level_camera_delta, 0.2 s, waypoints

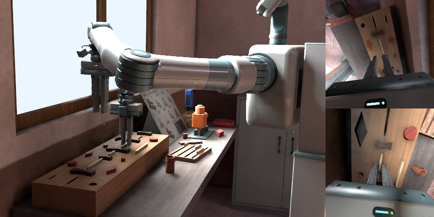R -143 426 1636, 0 100 0, 95 0 -30, 16. L -210 241 1366, 0 100 0, -90 0 44, 21. Base. Camera 528, 0 17 99, 100 -2 0

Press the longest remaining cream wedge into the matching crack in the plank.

R500484501501500500500 L500500501500500500500 B500499500
